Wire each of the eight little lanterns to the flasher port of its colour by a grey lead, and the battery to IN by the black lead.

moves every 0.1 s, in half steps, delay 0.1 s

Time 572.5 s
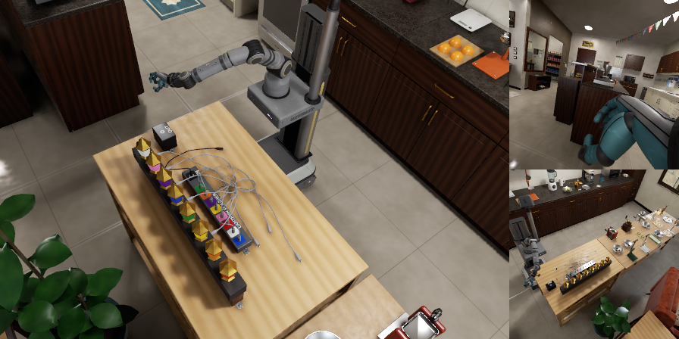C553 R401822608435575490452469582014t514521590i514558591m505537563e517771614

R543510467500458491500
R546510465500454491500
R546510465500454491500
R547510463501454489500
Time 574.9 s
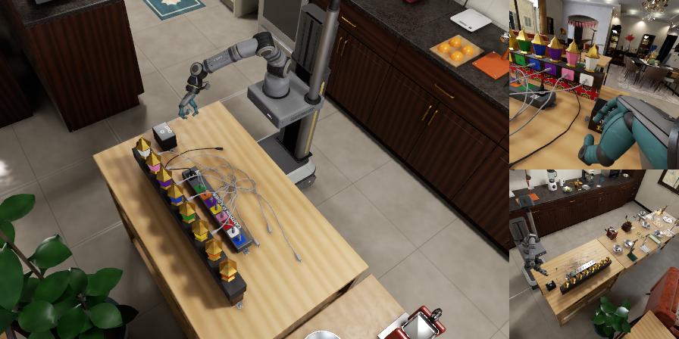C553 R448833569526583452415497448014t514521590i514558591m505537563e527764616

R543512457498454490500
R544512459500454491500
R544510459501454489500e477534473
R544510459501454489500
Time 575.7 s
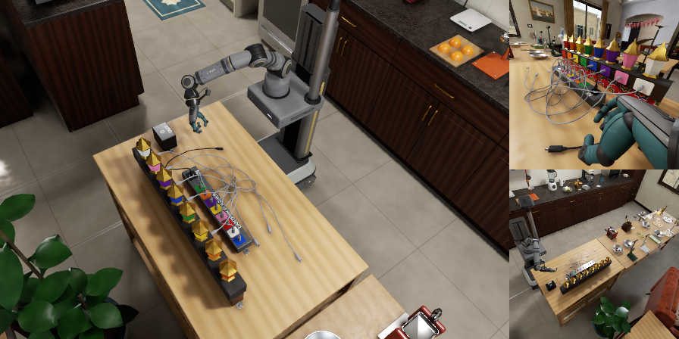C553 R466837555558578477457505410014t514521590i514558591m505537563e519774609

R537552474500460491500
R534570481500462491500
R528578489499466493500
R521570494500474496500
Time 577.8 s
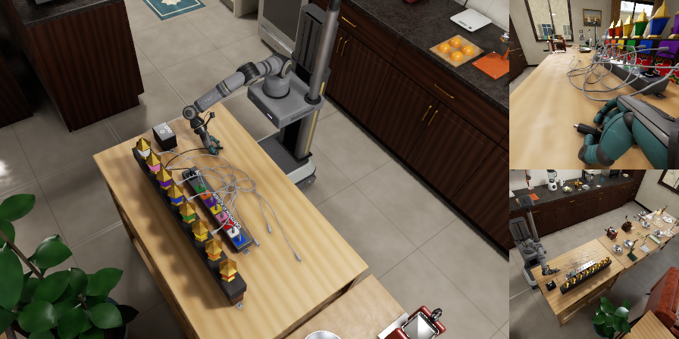C553 R482864549568573502495507400013t514521590i514557591m505537563e512792601

hold
Rt501504500
Rt500503500i500495501
Rt500498499
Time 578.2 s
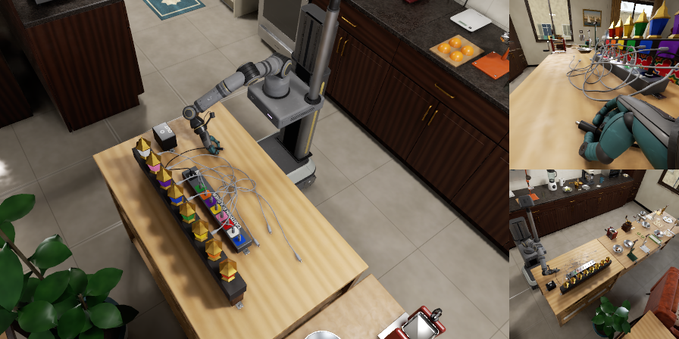C553 R482864549568573502495506400008t515524591i515553591m505537563e512792601

Rt500497500i501495500
Ri501495500
Ri501495500
Ri500496500
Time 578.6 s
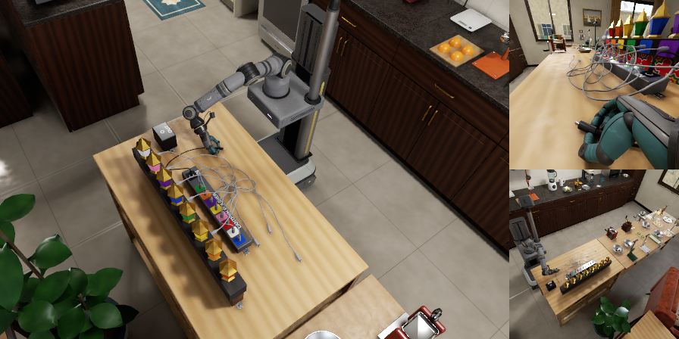C553 R482864549568573502495507400007t515522591i516547591m505537563e512792601

Ri500496500
Rt500503499i500499499
Rt500506498i500497498m500500498
Rt500509496i501494496m500500497
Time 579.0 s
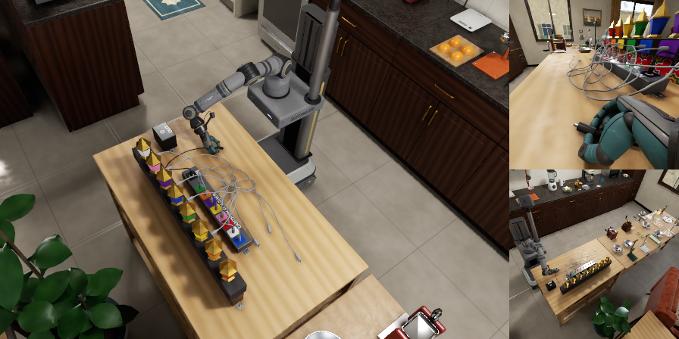C553 R482864549568573502495507400006t515523591i516545591m505537563e512792601

hold
Rm500500497
Rt500506497
Rm500500497
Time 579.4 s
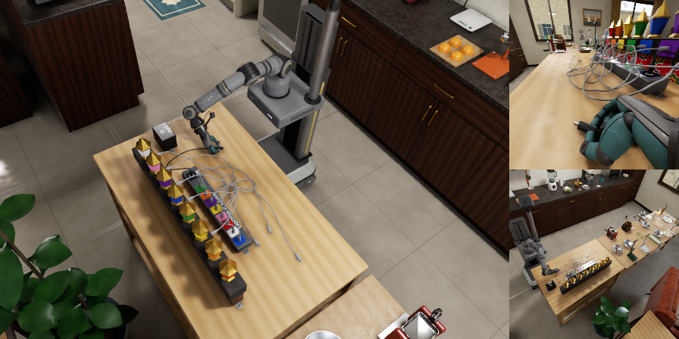C553 R482864549568573502495507400003t515526590i516546591m506537559e512792601

hold
Rt501508497i502491496m500500497
hold
R499494502
R499482502t501509496i502490495m500500498
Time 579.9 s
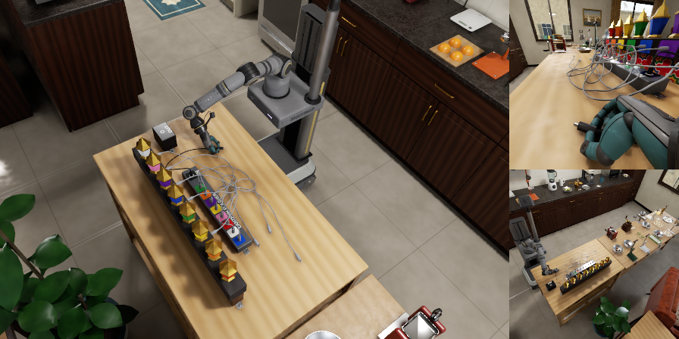C553 R482864549568573502495507400003t514526591i516545592m506537555e512792601

R495462502497498505500
R486438502495494515500t501506497i502492496m500500498
R475420506492490525500t500504498i501495497
R465406507488488534500
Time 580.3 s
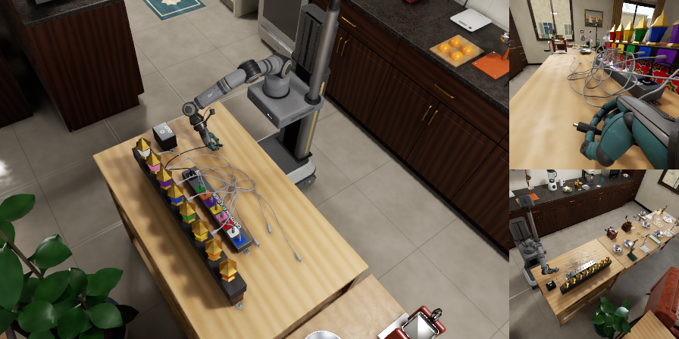C553 R481859549566575502496506400003t514526591i516545592m506537554e513789602

R461406507486486538500
R455416509484486541500t501504498
R452436508486484542500
R448452510486484542500
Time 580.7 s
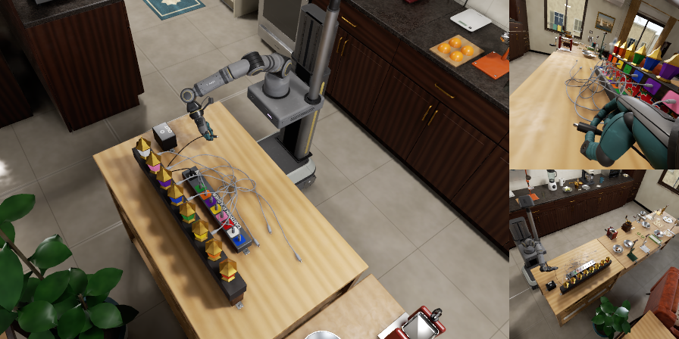C553 R473843551546589500504497400003t514526591i515546592m506537553e517781605

R446466509486484542500
R446472511486486542500
R446474509484486541500
R446474509483486543500
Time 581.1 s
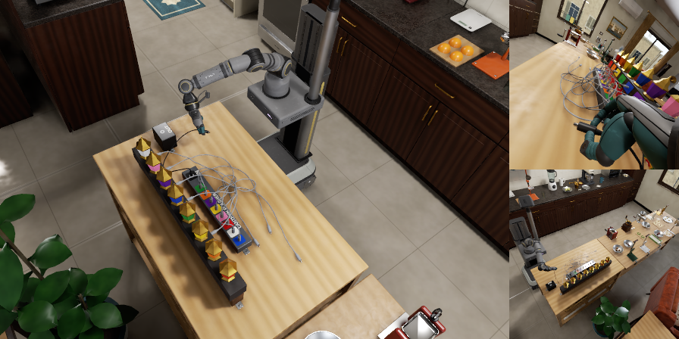C553 R464838552523597495515492401004t515526591i515546592m506537553e517777607

R448474510483484543500
R447476512485484544500
R447476512486484542500
R446476511486486542500
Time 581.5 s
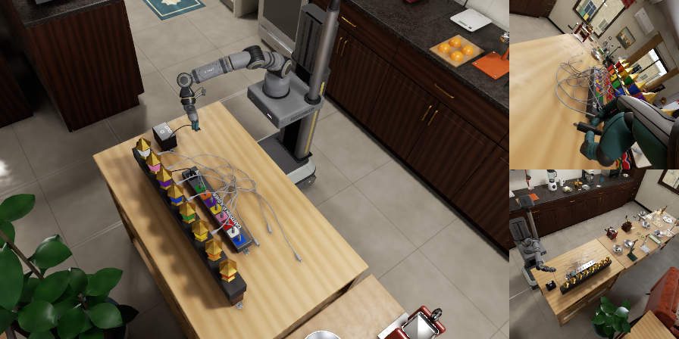C553 R454833553499599487527488404004t515526591i515546592m506537553e517775609

R446476511486486542500
R446478509485486544500
R446478511485486544500
R446478511483486543500
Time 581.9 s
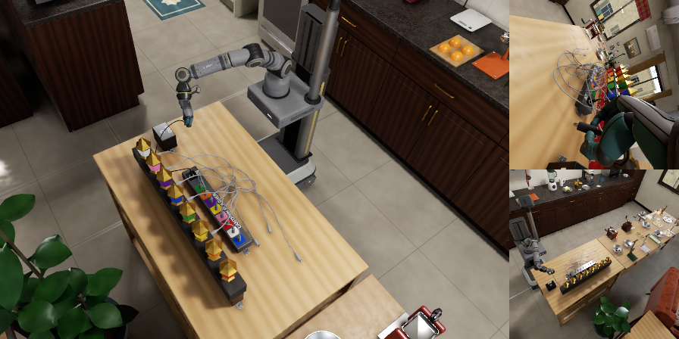C553 R445830554479596479537488408004t515526591i515546592m506537553e516774611

R446476511484484541500
R446478511486484542500
R446478511486484542500
R446480511485486544500
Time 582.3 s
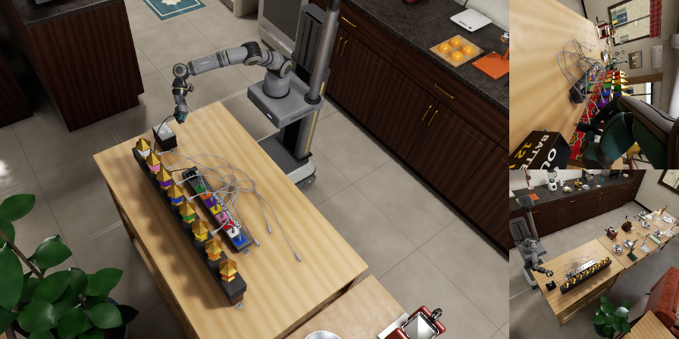C553 R434825556456584467549491413004t515526591i515546592m506537553e514774613

R445486509484486541500
R444500506485488539500
R446518500489488532500
R451534496491492527500i501493496
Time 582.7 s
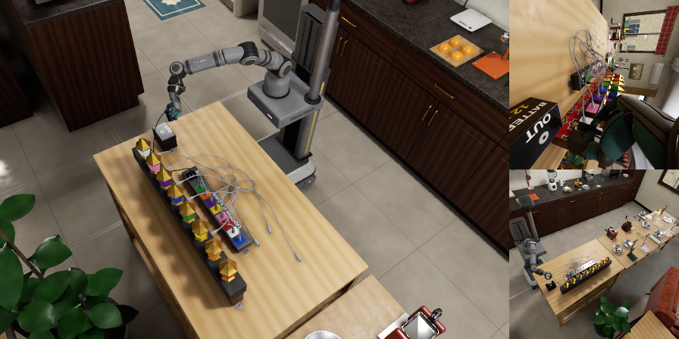C553 R424823557441568456557497418004t515526591i515546592m506537553e511775615

R460542491493494519500t500503498
R469544491495496511500i501494496
R479536492497498505500
R488526497
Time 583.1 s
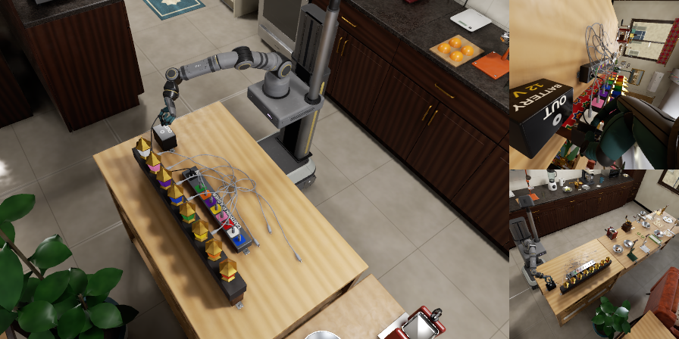C553 R418830555436560451561500420003t515526591i515546592m506537553e505782616

R495512497
hold
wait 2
R499504502501500498500
R499508502503500495500
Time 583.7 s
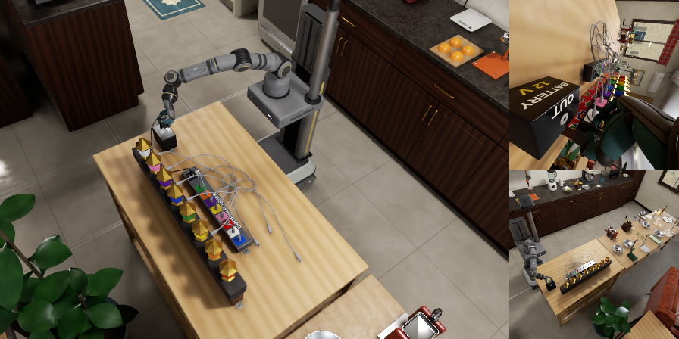C553 R417832555436560451561500420003t515526591i516546592m506537553e503785615

R497512501504500491500
R498514499505500489500
R498514499505500489500
R498514499504500491500
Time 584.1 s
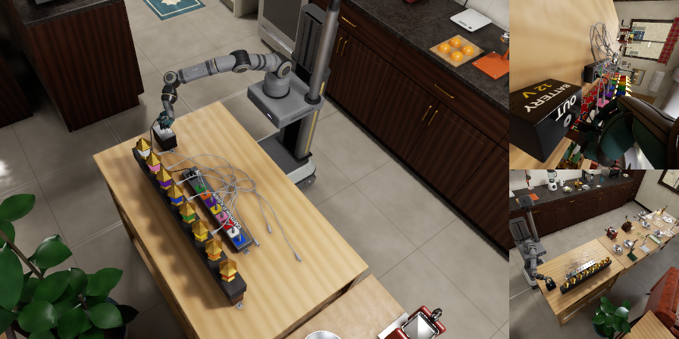C553 R416834555439563453561499420003t515526591i516546592m506537553e502787615

R499514502504500493500
R499512502
R499512502
R500510500
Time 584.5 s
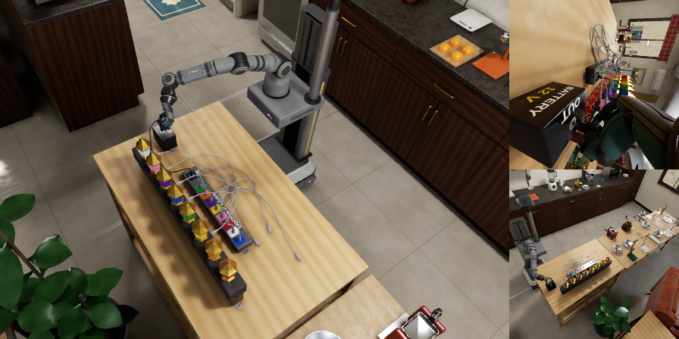C553 R416837555441567454561498420003t515526591i516546592m506537553e501789615

R500508500
Rt501504499i502493496
Rt501505498i502492495
Ri502491495
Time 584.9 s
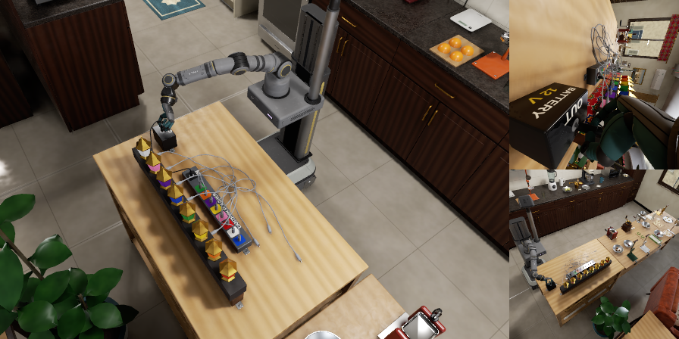C553 R416838555442567454560498420003t514526590i516546592m506537553e500790615

Rt502507497i501490494
Rt502508497i499489493
R496504503
hold
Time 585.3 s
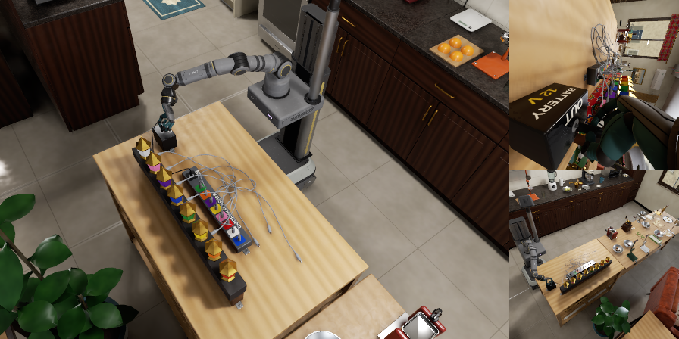C553 R417838555442567454560498420003t513526590i516546592m506537553e500790615

hold
hold
hold
hold
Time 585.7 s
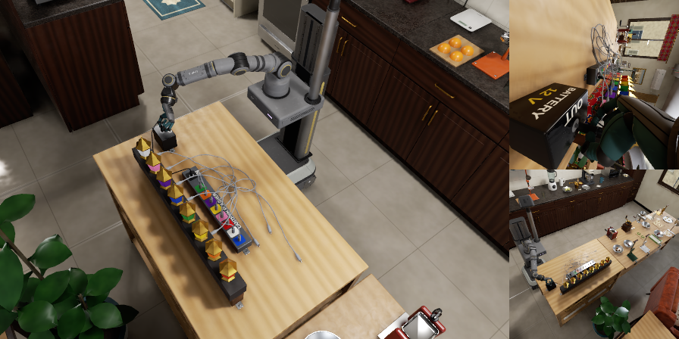C553 R417838554442567454561498420003t513526590i517546592m506537553e500790615

hold
R496504503499500497500t504513494i502485490
R496504503495500496500t505521488i504479482m500500501
R496502503492500494500t506526482i506475476
R499502502494500495500
